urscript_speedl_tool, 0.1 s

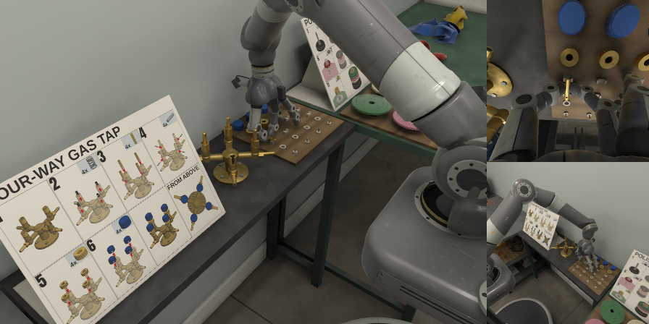R 63 693 1033, 8 99 -9, 62 2 78, 4, tips 0 -16 175, 30 103 173, 0 12 176, -30 106 171. Base. Camera 727, 0 61 79, 100 0 0

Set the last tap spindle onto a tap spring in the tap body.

speedl(in_tool([-0.002, 0.000, -0.019, 0.00, 0.00, 0.00]), a=5)
rq_move(255)
set_thumb([0.000, 0.000, 0.000])
set_index([0.000, -0.036, 0.020])
set_middle([0.000, 0.000, 0.000])
set_ring([0.000, -0.016, 0.006])
set_base([0.000, 0.000, 0.00])
